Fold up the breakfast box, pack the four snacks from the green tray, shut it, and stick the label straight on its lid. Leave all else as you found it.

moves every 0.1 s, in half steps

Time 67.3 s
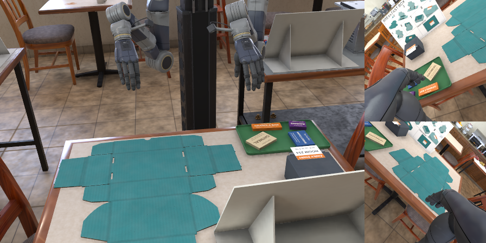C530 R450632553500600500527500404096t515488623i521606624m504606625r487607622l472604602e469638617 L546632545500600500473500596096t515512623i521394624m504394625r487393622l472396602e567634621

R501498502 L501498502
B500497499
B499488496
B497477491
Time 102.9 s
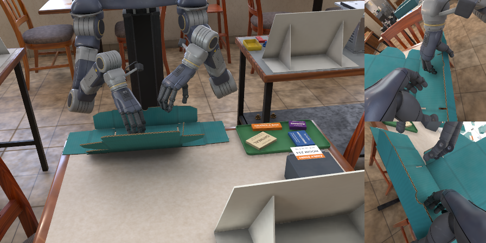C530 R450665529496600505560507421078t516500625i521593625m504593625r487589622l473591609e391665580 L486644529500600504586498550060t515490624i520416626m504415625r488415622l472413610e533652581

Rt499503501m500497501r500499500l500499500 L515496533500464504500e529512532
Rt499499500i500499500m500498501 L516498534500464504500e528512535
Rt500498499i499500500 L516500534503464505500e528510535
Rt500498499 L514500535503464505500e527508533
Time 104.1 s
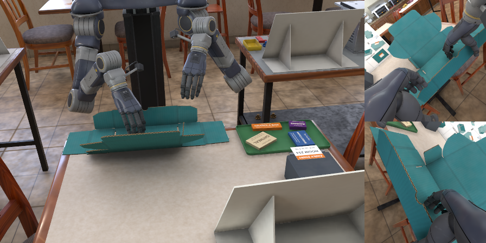C530 R450665529496600505560507421079t516499624i521593625m504593625r487588622l473590609e391665580 L497643552485599500517502598060t515491624i520416626m504415625r488415622l472413610e550655602

L514528531502468504500e511514551
L510548519502476504500e503524569
L504560500e486534576
L506552477500498504500e473534564
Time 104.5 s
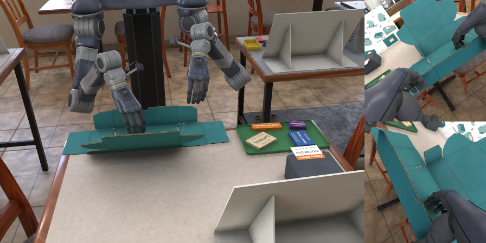C530 R450665529496600505560507421079t516499624i521593625m504593625r487588622l473590609e391665580 L500653556482598498500502600060t515491624i520416626m504415625r488415622l472413610e550660616

L513530452499500514500e478522535
L512510437497500524500e487512509
L496504434496500531500e486508496
L472504440496500527500
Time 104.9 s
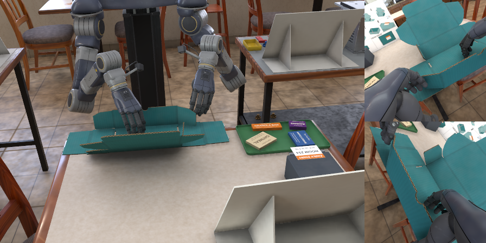C530 R450665529495600505560507421079t516499625i521593625m504593625r487588622l473590609e391665580 L501657544466594497500503600059t515491624i520416626m504416625r488415622l472413610e546664620

L452502453498500517500
L437498472499500503500i501499499
L428498493501500488500i501498499
L431498515500500479500
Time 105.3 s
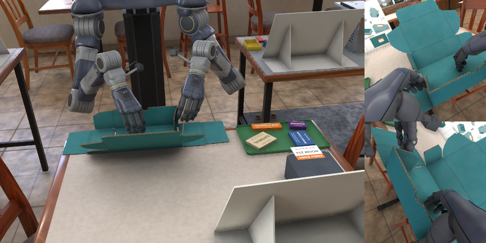C530 R450665529496600505560507421078t516499625i521592625m504593625r487588622l473590609e391665580 L488657537463593498500503600059t515491624i521417625m504416625r488415622l472413610e545662610

L443496529500500479500i501498500
L463496529500500484500
L483498516
hold
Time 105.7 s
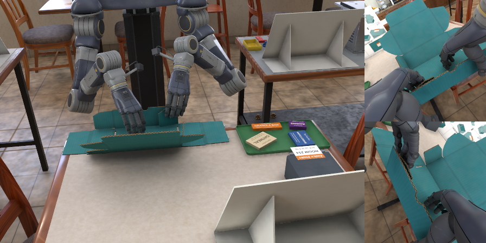C530 R450665529496600505560507421079t516499625i521593625m504593625r487588622l473590609e391665580 L480657542474597497500503600061t515491624i521414625m504416625r488415622l472413610e544659601

L498500501
hold
Li501502500
Li500502501
L513490491500500504500e510498506
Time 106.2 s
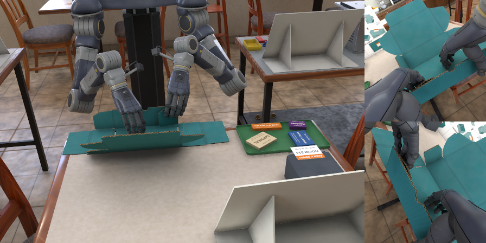C530 R450665529496600505560507421079t516499625i521593625m504593625r487588622l473590609e391665580 L480657542474597498500503600061t515491624i522415625m504416625r488415622l472413610e544659601

L542472473499500519500i500502501e520496524
L559454470494502523500
L554440491487508514500i500501500
L543446509481514503500
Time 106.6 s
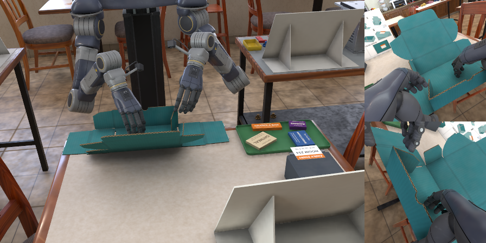C530 R450665529495600505560507421079t516499625i521593625m504593625r487588622l473590609e391665580 L489649538463593495501505600060t515491624i521416626m504416625r488415622l472413610e548658606

L538470511475520500500
L538492511470522500500i500499499
L540500510469522501500
L539500509469522501500
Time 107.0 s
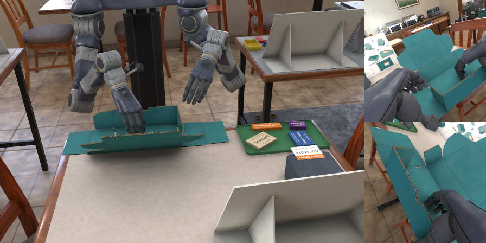C530 R450665529496600505560507420079t516499625i521593625m504593625r487588622l473590609e391665580 L499643540460590481517528594060t515491624i521416625m504416625r488415622l472413610e545664620

L537502510470522498500
L537504510470524498500
L539502509470524498500
L539502509470522500500
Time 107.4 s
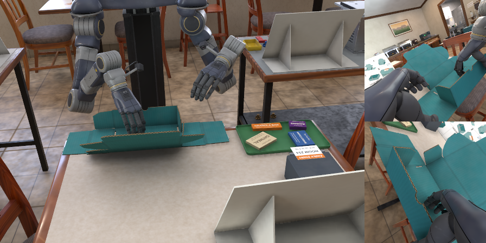C530 R450665529496600505560507421079t516499625i521593625m504593625r487588622l473590609e391665580 L508643541456584468533549581060t515491624i521415625m504416625r488415622l472413610e536670630

L539504509470522500500
L539504509468524499500e491504514
L539504509470524498500
L538512507470522500500
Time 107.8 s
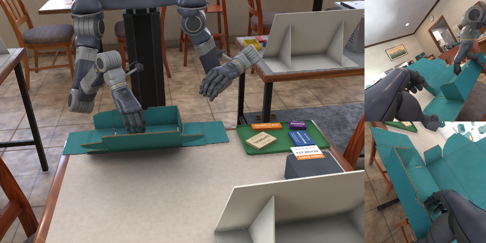C530 R450665529496600505560507421079t516499625i521593625m504593625r487588622l473590609e391665580 L516644543449575457545566561060t515491624i521415625m504416625r488415622l472413610e533671633

L538528507470522500500
L531550504477518499500
L520576499488510499500
L505590493
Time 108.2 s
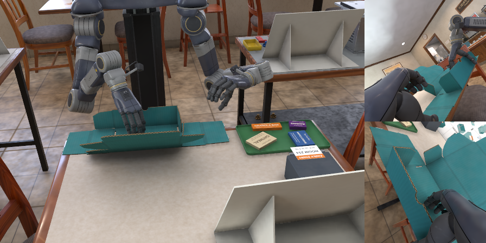C530 R450665529496600505560507420079t516499625i521593625m504593625r487588622l473590609e391665580 L523654543443566452551575543060t515491624i521415625m504416625r488415622l472413610e530672633

L496584484
L486562469e495502498
L474530452e516494491
L472486452501500497500
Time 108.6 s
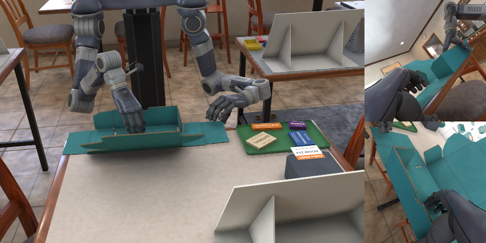C530 R450665529496600505560507421079t516499625i521593625m504593625r487588622l473590609e391665580 L520668537442567453551575543060t515491624i521415625m504416625r488415622l472413610e528673632

L477436469503500494500
L477404487505498493500
L467396493505498493500t499499500
L451400493507500492500e556474477
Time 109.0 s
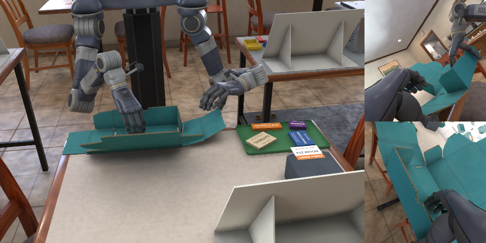C530 R450665529496600505560507420079t516499625i521593625m504593625r487588622l473590609e391665580 L515651532446571455555570546061t516492624i521415625m504416625r488415622l472413610e537669628

L434410492509500488500e562466467
L420426491511500487500t499498500e559460454
L407442488512500484500e556452440
L400458488514500483500t500497500e548446429
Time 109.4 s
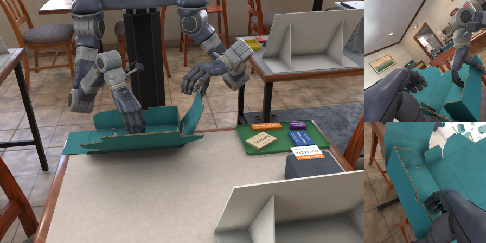C530 R450665529495600505560507420079t516499625i521593625m504593625r487588622l473590609e391665580 L499635530454580462562560551062t515492624i521415625m504416625r488415622l472413610e551660617

L402474487514498483500e533448423
L423488492509498488500e518460436
L461494496504500495500t501497500e505482468
hold
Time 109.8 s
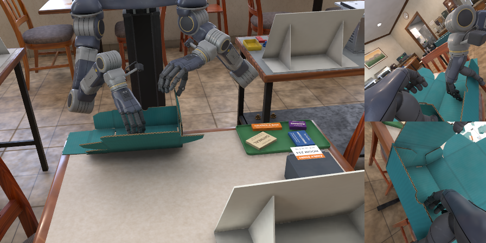C530 R450665529496600505560507420079t516499625i521593625m504593625r487588622l473590609e391665580 L484631529462587468567550555061t514491624i521415625m504416625r488415622l472413610e556651604

hold
L498500501
L507502512497500504500t501506500i500493500m500493500r500493500l500493498
L527504538493500508500t501511500i500490500m500490500r500490500l500491497
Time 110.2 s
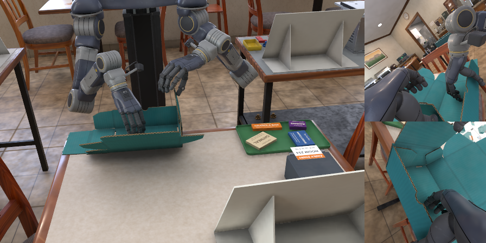C530 R450665529496600505560507420079t516499625i521593625m504593625r487588622l473590609e391665580 L484631529461586467566551555061t514491624i521414625m504414625r488414622l472412609e555652606

L527506549496500505500t502512500
L500510538510496493500t502510500
L475518518521492480500t500503500
L470518498525492475500t499499500
